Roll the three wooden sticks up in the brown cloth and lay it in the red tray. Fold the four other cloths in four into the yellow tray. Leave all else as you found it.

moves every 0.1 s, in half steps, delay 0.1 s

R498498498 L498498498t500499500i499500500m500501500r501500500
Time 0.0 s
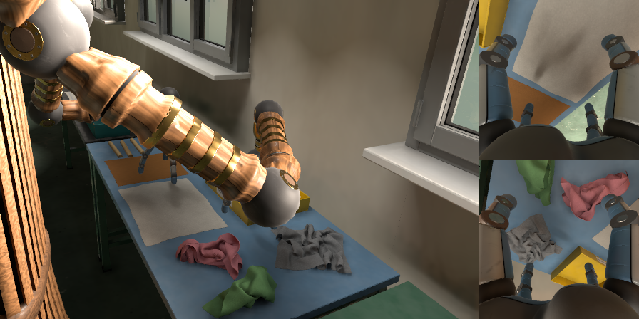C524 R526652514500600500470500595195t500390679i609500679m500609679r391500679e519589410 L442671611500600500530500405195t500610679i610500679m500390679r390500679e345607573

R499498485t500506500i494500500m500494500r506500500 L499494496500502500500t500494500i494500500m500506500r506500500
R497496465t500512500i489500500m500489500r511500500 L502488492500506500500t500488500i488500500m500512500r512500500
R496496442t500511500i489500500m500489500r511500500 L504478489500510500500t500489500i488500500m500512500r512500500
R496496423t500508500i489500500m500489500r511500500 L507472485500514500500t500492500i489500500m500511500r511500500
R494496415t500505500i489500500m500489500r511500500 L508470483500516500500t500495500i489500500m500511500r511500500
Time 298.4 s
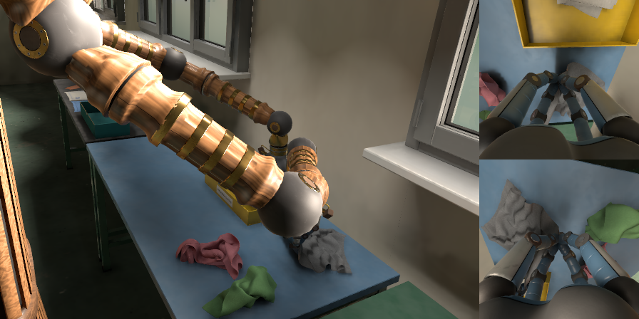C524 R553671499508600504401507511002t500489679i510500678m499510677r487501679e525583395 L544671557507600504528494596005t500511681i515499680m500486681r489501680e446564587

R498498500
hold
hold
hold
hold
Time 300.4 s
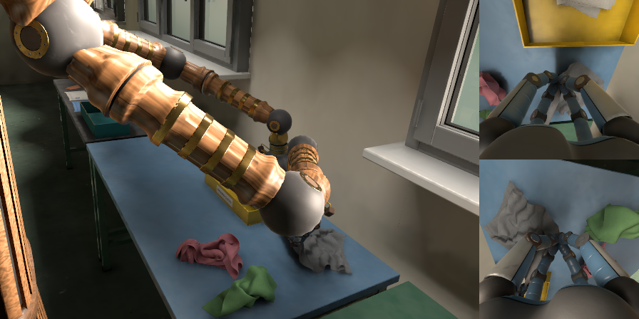C524 R554668499508600504401507511002t500489679i510500678m499510677r487501679e526583395 L545668557508600504528494596005t500511681i515499680m500486681r489501680e446564588

R498436498503498495500 L500436498503500497500e503466513
R498432498501498494500 L500432498503500495500e501468515
R496432499501500494500 L502432498503500495500e499468514
R498432500503500495500 L502432500503500495500e501468513
R498434502503498497500 L502432498501500496500e502468511
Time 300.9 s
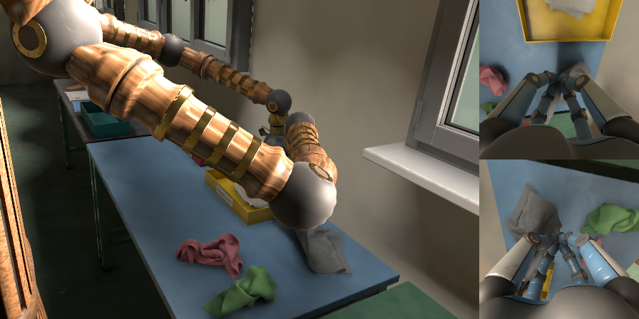C524 R554650499514599507401513511002t500489679i510500678m499510677r487501679e529576390 L546651557514599508528489595005t500511681i515499680m500486681r489501680e444555594

R496432499503500495500 L502432498503502495500
R492432498503504495500 L500432498505506495500
R486432497503504495500 L501430496506508493500
R484430497506504493500 L503430497506508493500
R480432496506504493500 L502432498505508495500e503460507
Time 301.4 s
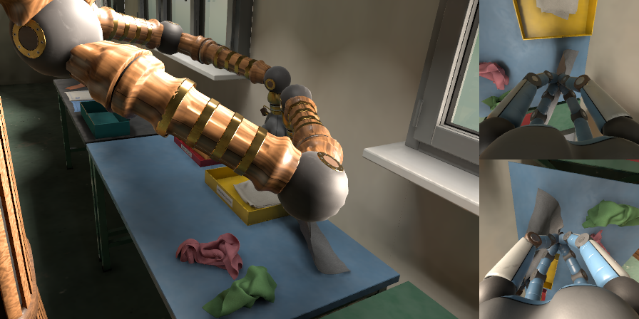C524 R553631498520597511403518513002t500489679i510500678m499510677r487501679e531570387 L547631557520597511531483594005t500510681i515499680m500486681r489501680e443545598

R478434495504504493500 L501434496505508495500e505458505
R478436495504504493500e511474498 L501436496506506493500
R475440495505504495500 L501438496506508493500
R472442496505508495500 L499440496507512495500
R468444497505510497500 L497444495507514497500
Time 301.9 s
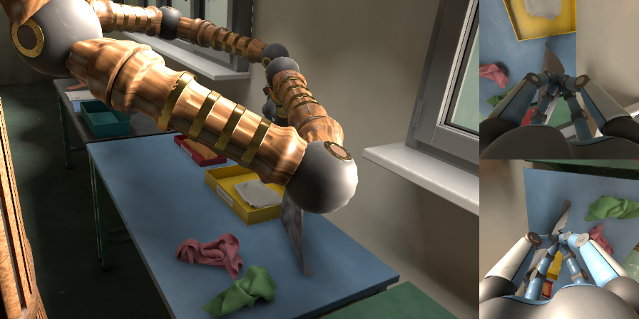C524 R547614497527595515405524519002t500489679i510500678m499510677r487501679e533565384 L548614556527595515537476590004t500510681i515499680m500486681r489501680e442534601

R461444500505510497500 L495444495507516497500
R457444501507512497500e516466512 L493444492508518500500
R449446501506512499500e522446513 L491446494508516500500
R446448503504512499500e525436518 L490448492508516500500
R441452506504512499500e528420522 L487450493509518498500
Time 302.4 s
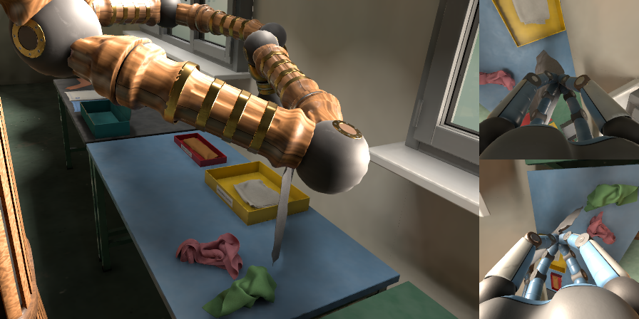C524 R536598497531593518408525531002t500489679i510500678m499510677r487501679e536557385 L547598554531594517550469581004t500510681i515499680m500486681r489501680e441524603

R439456507506512499500e525416526 L486456491509518498500
R439462507506512499500e518432530 L485462493508518500500e498470502
R439468509506512499500e514436538 L485468493508518500500e496472501
R441476510506512499500e512442541 L485476495508518500500
R440482512506512501500e509446545 L483482494508518502500
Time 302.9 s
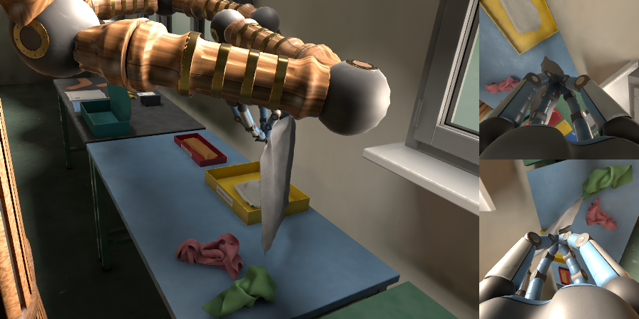C524 R519588499536591520413525543002t500489679i510500678m499510677r487501679e542536393 L544588552535592519563461567004t500510680i515499680m500486681r489501680e438515604

R442484514505514503500e508462547 L482484496507518504500
R442486514505516503500e505464554 L478486495507518504500
R439486518507516504500e502456560 L475486493507518504500
R438486522507516504500e499444563 L475486493508518502500
R438490522507516504500e494450568 L471490492508518502500
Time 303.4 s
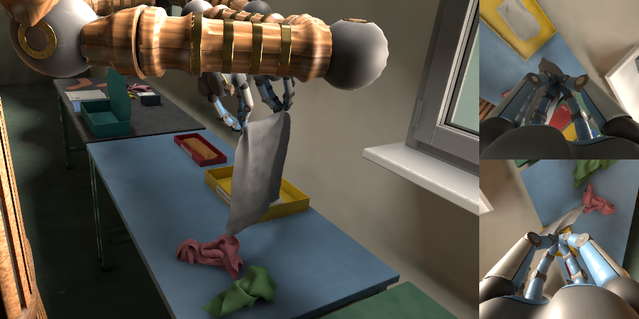C524 R503584504537591520420519557002t500489679i510500678m499510677r487501679e544523409 L539584551536591520575459552004t500510680i515499680m500486681r489501680e436509605

R438488523507516504500e491468572 L469488491507518504500
R435490525505514503500e488462575 L467490491507518504500
R435492529505514503500e483460580 L469492491507518504500
R434494531507516504500e481484580 L465494491507518504500
R434494531507516504500e475478580 L463494492507518504500
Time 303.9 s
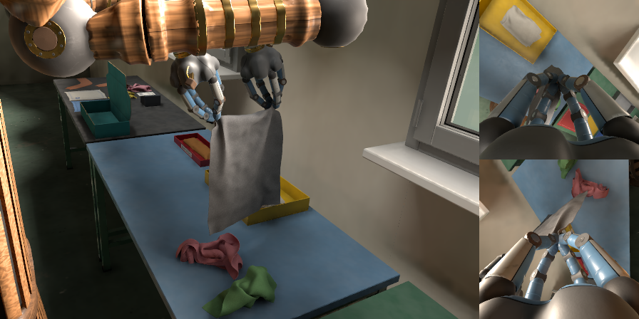C524 R486582511538590520430513570002t500489679i510500678m499510677r487501679e541510431 L531582549538590520584458534004t500510680i515499680m500486681r489501680e431505607

R441494528505514503500e473460570 L467494493507516504500
R448496524505512503500e475476558 L471496492507514504500
R460498516505508503500e483496539 L477498491506510501500
R473498511503504503500e488508526 L485498493504508501500
R487498503502502500500 L493498494
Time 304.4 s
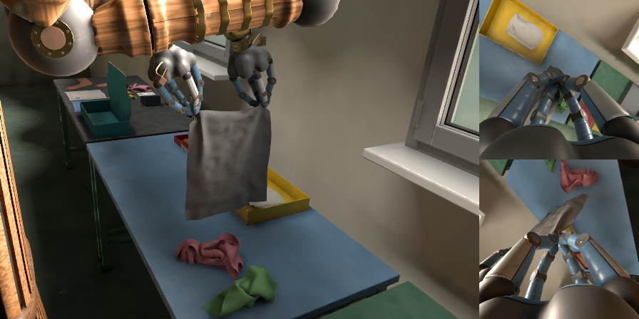C524 R472581519538590521438508578002t500489679i510500678m499510677r487501679e533504451 L523581548539590521588457520004t500510680i515499680m500486681r489501680e427502609

hold
hold
hold
hold
L497498495
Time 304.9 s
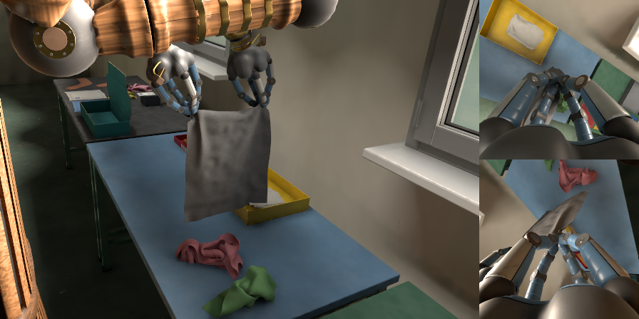C524 R471581519538590521439508579002t500489679i510500678m499510677r487501679e532504453 L523581548538590521589458519004t500510680i515499680m500486681r489501680e427501609

R497498495 L499498494
L499498494
hold
hold
hold
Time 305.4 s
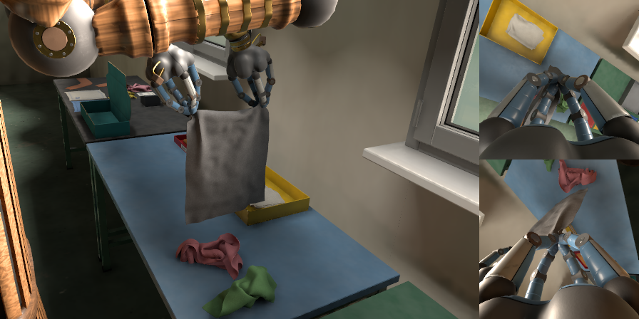C524 R471581519538590521439508579002t500489679i510500678m499510677r487501679e532504453 L523581547538590521589458519004t500510680i515499680m500486681r489501680e427501609

hold
hold
hold
hold
hold
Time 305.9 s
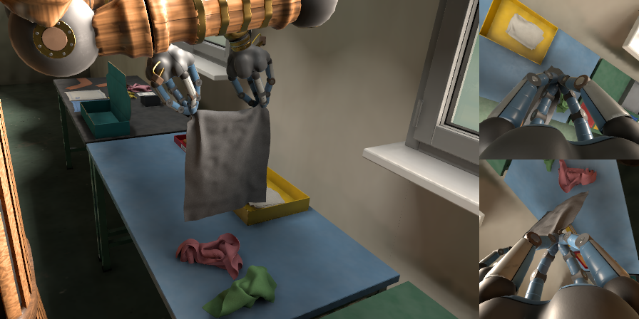C524 R471581519538590521439508579002t500489679i510500678m499510677r487501679e532504453 L523581547538590521589458519004t500510680i515499680m500486681r489501680e427501609

hold
hold
hold
hold
hold
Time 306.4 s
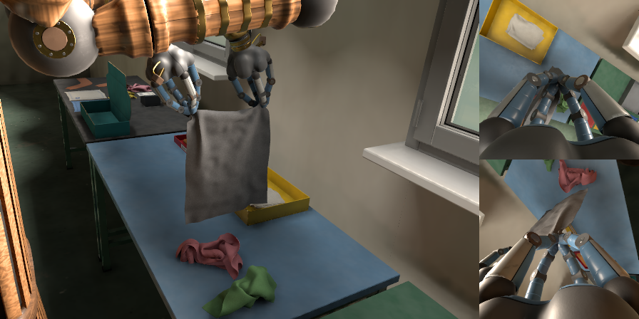C524 R471581519538590521439508579002t500489679i510500678m499510677r487501679e532504453 L523581547538590521589458519004t500510680i515499680m500486681r489501680e427501609

hold
hold
hold
hold
hold
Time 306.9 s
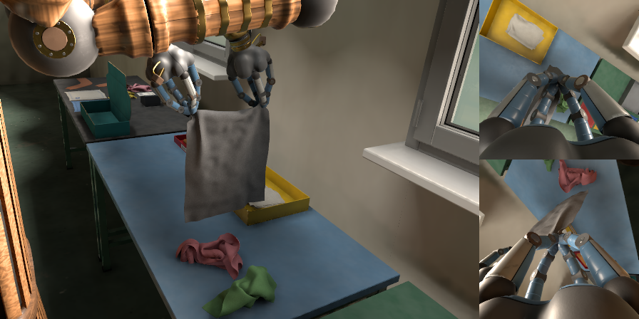C524 R471581519538590521439508579002t500489679i510500678m499510677r487501679e532504453 L523581547538590521589458519004t500510680i515499680m500486681r489501680e427501609

B500503500
B499510500
B497518499
B496526499
B495533500
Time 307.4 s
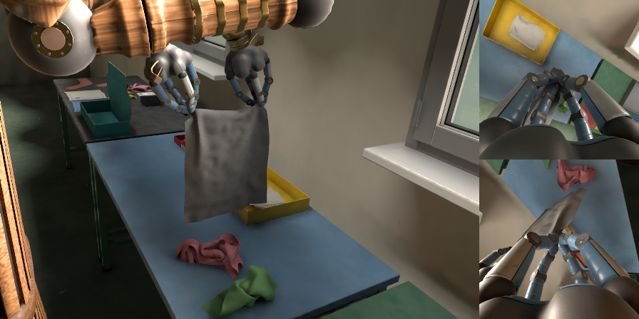C524 R468581522538590521439507579002t500489679i510500678m499510677r487501679e530504456 L520581550538590521589458519004t500510680i515499680m500486681r489501680e425501612

B494539500
R495500503 B494544500
B494549500
B493553499
B492555499
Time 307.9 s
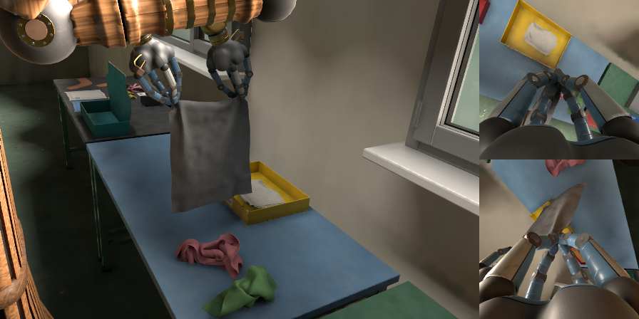C524 R453581543538590521439508579002t500489679i510500678m499510677r487501679e516504475 L505581571538590521589458519004t500510680i515499680m500486681r489501680e411501631

B492557500
B492558500
B491558499
B491556500
B492553500
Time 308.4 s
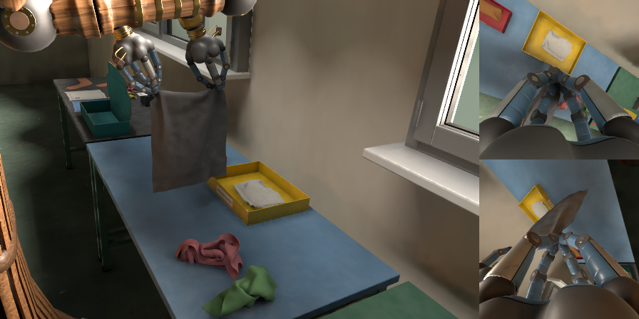C524 R434581569538590521439508579002t500489679i510500678m499510677r487501679e497504500 L485581597539590521589458519004t500510680i515499680m500486681r489501680e392501657

B493550500
B494546499
B495540499
B495534500
B496528500
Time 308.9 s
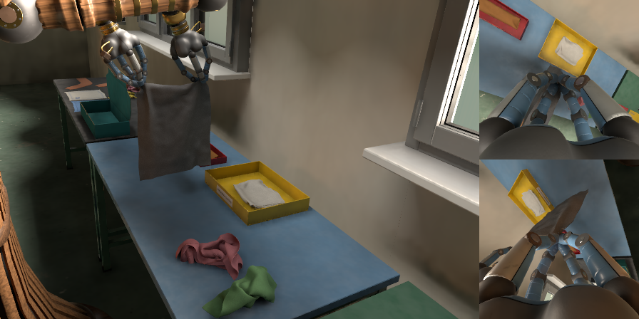C524 R418581590539590521439508579002t500489679i510500678m499510677r487501679e481504521 L470581618539590520589458518004t500510680i515499680m500486681r489501680e377501678

B497521500
B498513500
hold
hold
hold
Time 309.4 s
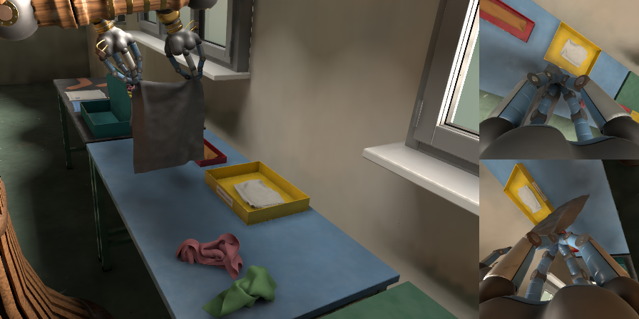C524 R413581596539590521439508579002t500489679i510500678m499510677r487501679e475504529 L465581624539590520589458518004t500510680i515499680m500486681r489501680e371501686

hold
hold
hold
hold
hold
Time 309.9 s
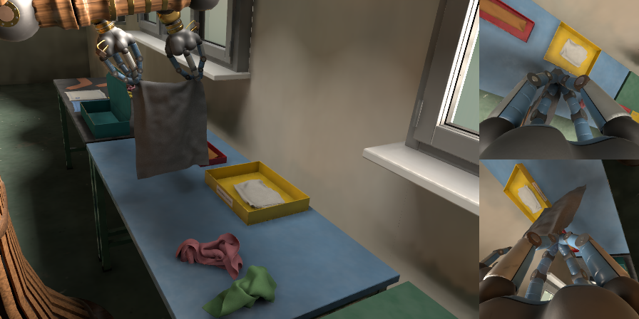C524 R414581596538590521439508579002t500489679i510500678m499510677r487501679e475504530 L466581624539590521589458518004t500510680i515499680m500486681r489501680e371501686

hold
hold
hold
hold
hold
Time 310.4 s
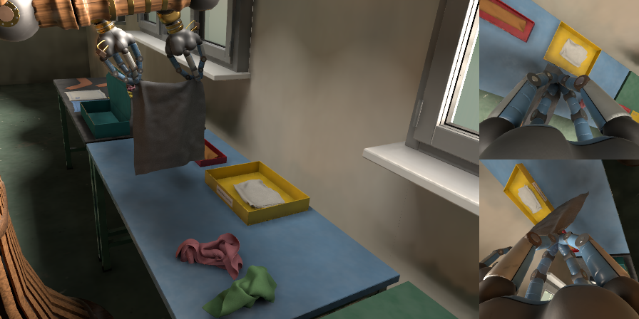C524 R414581596538590521439508579002t500489679i510500678m499510677r487501679e475504530 L466581624538590521589458518004t500510680i515499680m500486681r489501680e371501686

hold
R488508499 L488508499
R479518502500500502500 L479520504500500502500
R471528504499500504500 L471530504499500504500
R469536504497500503500 L469536504497500503500
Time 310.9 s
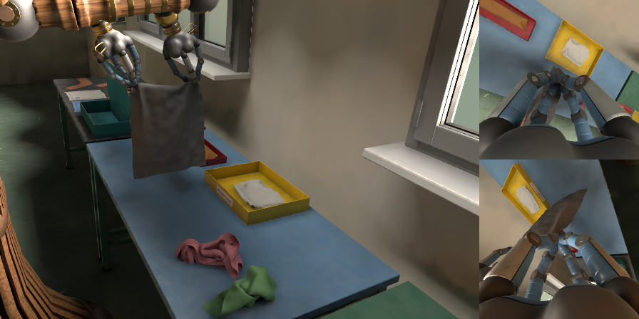C524 R411584597538590520439507579002t500489679i510500678m499510677r487501679e474506532 L463584625538590520589459518004t500510680i515499680m500486681r489501680e369503687

R471538500497500503500 L473540502497500503500
R476538497499500504500 L476542499499500504500
R482538496499500504500 L482540496499500504500
R489538494499500504500e502524500 L489540494499500504500
R493538492499500504500e503522495 L493540492499498504500e511524498
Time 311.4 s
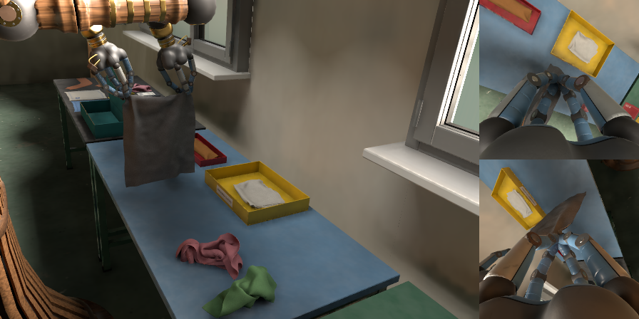C524 R404595597534592518439507579002t500489679i510500678m499510677r487501679e472515539 L456596626534592519591462519004t500510680i515499680m500486681r489501680e366509690

R498540491499500504500e506526489 L498540491497498503500e513522495
R503540484499500506500 L505540485497500505500
R509540475497500505500 L509540477
R516534471499500506500 L515532468499500504500
R518528465499500506500 L518526465497500505500
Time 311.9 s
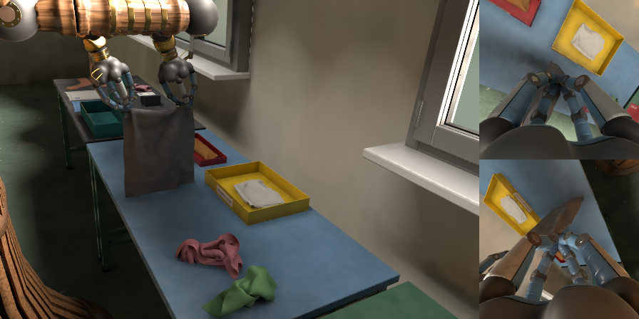C524 R405607594531594516439506579002t500489679i510500678m499510677r487501679e473522536 L457608622530594517592467521004t500510680i515499680m500486681r489501680e371516688

R519522461497498503500 L519524461497500505500
R517522461497498503500e523506450 L519522461497500503500
R516524463497500505500e521508447 L516522463497500503500
R516528465e521512449 L516526465499500504500
R517528467499502504500e517512450 L517528467499500504500
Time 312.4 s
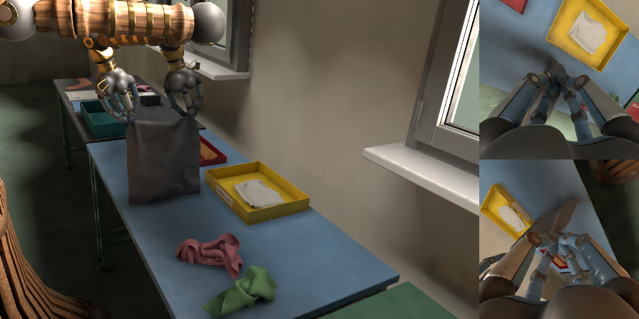C524 R411614584526595514438505578002t500489679i510500678m499510677r487501679e479526524 L463615612525596514593472522004t500510680i515499680m500486681r489501680e381522682

R517530467497502505500e515514450 L515528466497502503500
R517530467497500505500 L515530468497500503500
R515532468 L515532468497500503500
R515532468497500503500 L515532468497500503500
R513532468497500505500 L515532470497500503500
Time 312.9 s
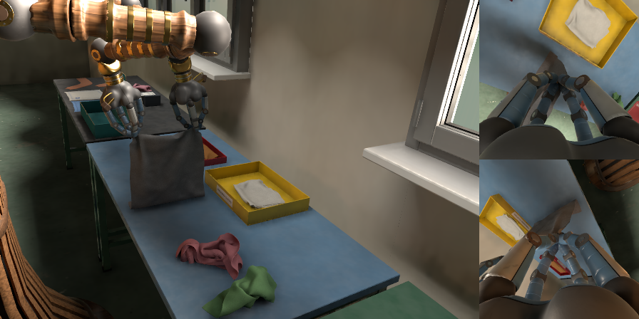C524 R416623575522597512438504579002t500489679i510500678m499510677r487501679e483530511 L468625603521597512595476522004t500510680i515499680m500486681r489501680e390529675

R515532470497500505500 L515532470497500503500
R515532468497500503500 L513532468497500503500
R515532468499500504500 L513532468497500503500
R513532468499500506500 L515532470497500503500
R515532470497500503500e504504460 L515530470
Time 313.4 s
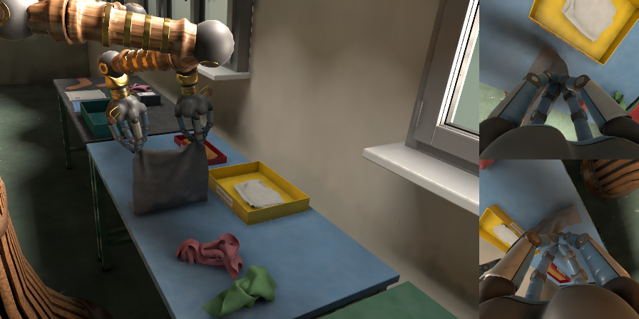C524 R420633567517598510438503578002t500488679i510500678m499510677r487501679e485534499 L472634595517598510596481523004t500510680i515499680m500486681r489501680e397536667

R515530470497500503500e504500462 L515530468498500502500e526518467
R515530468497500503500 L515530470497500503500e526520465
R515530468497500503500 L515528470497500503500e524524464
R515532470497500503500 L515530468497500503500
R515530470499500504500 L515530470
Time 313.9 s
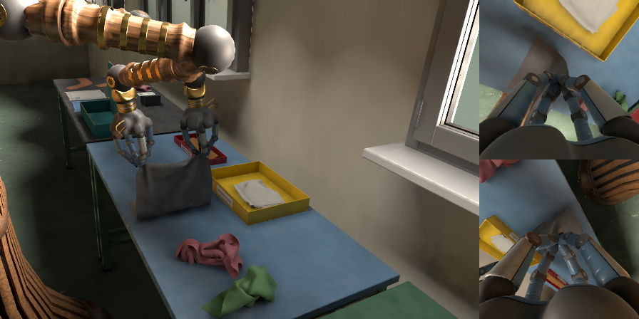C524 R425642558514599507438503578002t500488679i510500678m499510677r487501679e485536487 L477643587513599508596486523004t500510680i515499680m500486681r489501680e404542659

R516530471499500504500 L515530470498502502500
R515530468497500503500 L515530470497500503500
R515530468497500503500 L515530470497500503500
R515530470497500503500 L515528470498500502500
R512528474497500503500 L512526474498500502500
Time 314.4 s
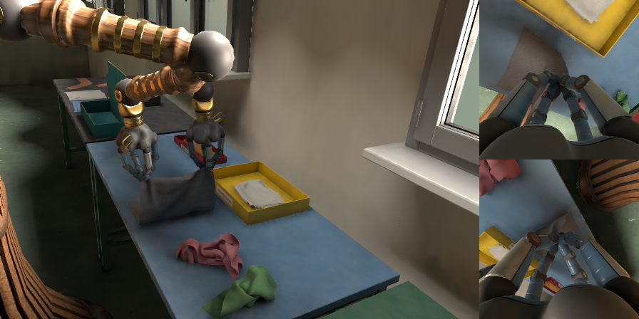C524 R430651550510599506438502578002t500488679i510500678m499510677r487501679e485538476 L482652578509599506597490523004t500510680i515499680m500486681r489501680e409549649

R511522478 L509522477500500502500
R506516483500500502500 L506516483500500502500
R502512490 L503512488
R501506496
R498500500
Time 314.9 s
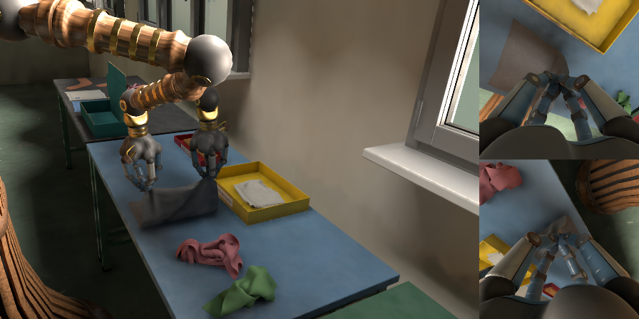C524 R433657544508600505438501578002t500488679i510500678m499510677r487501679e484539469 L485658573507600505597492523004t500510680i515499680m500486681r489501680e412554641

hold
hold
L498498500
hold
R497498503 L498498502
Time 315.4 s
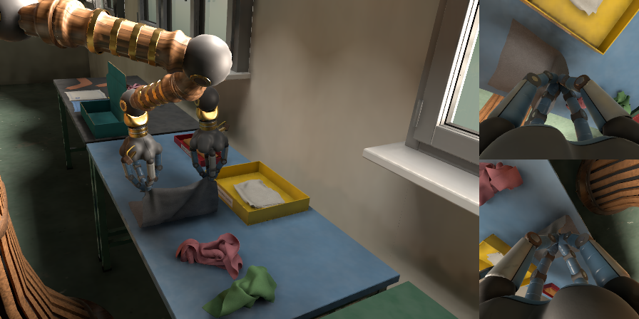C524 R433657544508600505438501578002t500488679i510500678m499510677r487501679e484539469 L485658573507600505597492523004t500510680i515499680m500486681r489501680e412554641

L497498505
hold
hold
R496500501 L496498499
hold
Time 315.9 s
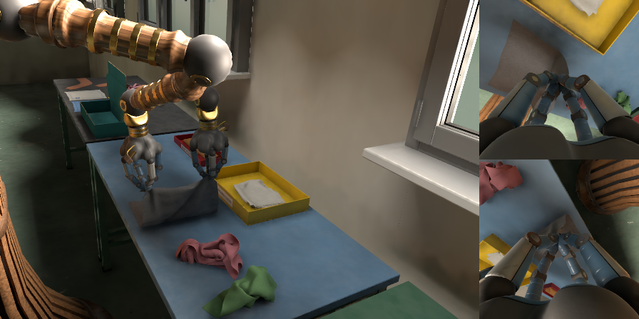C524 R433657545508600505438501578002t500488679i510500678m499510677r487501679e484539469 L485658573507600505597492523004t500510680i515499680m500486681r489501680e412554642

hold
hold
R494502509500500502500 L494502507
R490508518502500502500 L490508516502500502500e500498500
R484514525503502505500 L487514524503502505500
R483518531505502505500e499520516 L486516526505502505500
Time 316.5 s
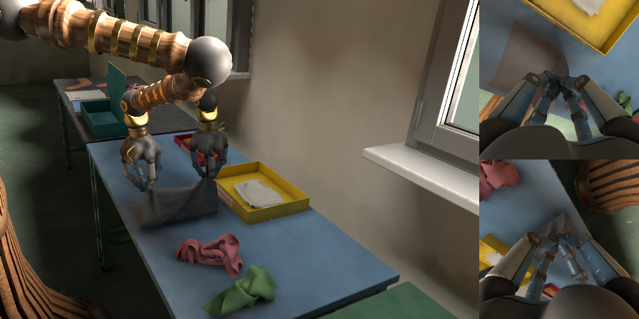C524 R432658547507600505438500578002t500488679i510500678m499510677r487501679e484541471 L484659575506600505597492523004t500510680i515499680m500486681r489501680e411553642

R483520533505502505500 L484518527505500505500
R481520533505502505500 L484518529505500505500
R483520533507500506500 L484518529505502505500
R483520533507500506500 L486518528505502505500
R485520532505502505500 L486518528507502506500
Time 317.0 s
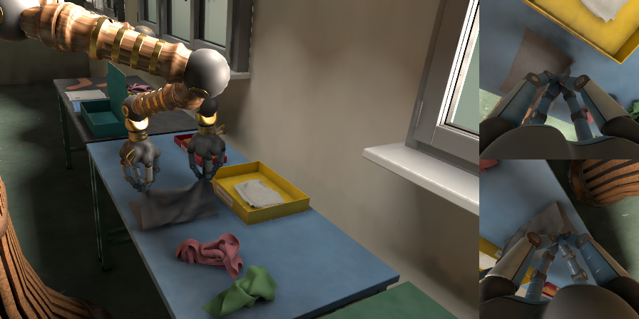C524 R428664556501600510439493579002t500488679i510500678m499510677r487501679e483548475 L480665582501600510598496521004t500510680i515499680m500486681r489501680e410555644

R483520531507502506500 L484518527507500506500
R483520533509500506500 L484520527507500506500
R483520533507500506500 L484520527507502508500
R483522533507502506500 L484520525507502508500e504504489
R483522531507502506500 L486520528507500506500
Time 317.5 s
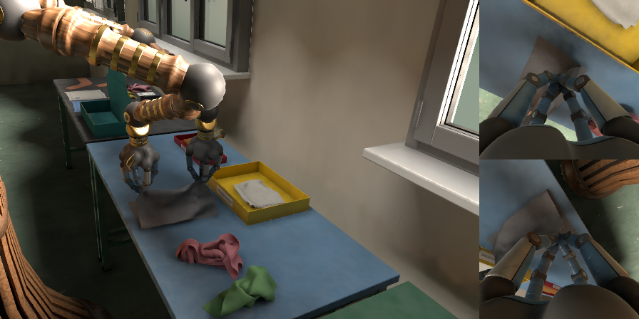C524 R423670565496599516440485579002t500488679i510500678m499510677r487501679e481556478 L476670590495599516598501520004t500510680i515499680m500486681r489501680e409557643

R484522529507502506500 L486520526507502506500
R483522531509502506500 L486520526507502506500
R483522531509500506500 L486520526509500506500
R484522529509500506500e492520510 L486522526509500506500
R485522532509502506500e492522510 L486522526509502506500
